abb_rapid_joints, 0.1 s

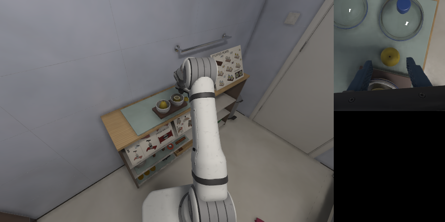R joints 5 45 80 -26 38 -122, 758 -125 879, 30 -30 -91, -71 -70 0, 58. Torso joints 437. Camera 5 137 1472, 71 -11 -70, -16 -99 0
MoveAbsJ [5.2,44.8,80.3,-26.3,38.0,-121.6], vmax, fine, tool0;
g_MoveTo 57.7;
Set_torso [436.9];

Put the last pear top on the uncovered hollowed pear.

MoveAbsJ [5.2,45.2,80.3,-26.8,37.7,-120.8], vmax, fine, tool0;
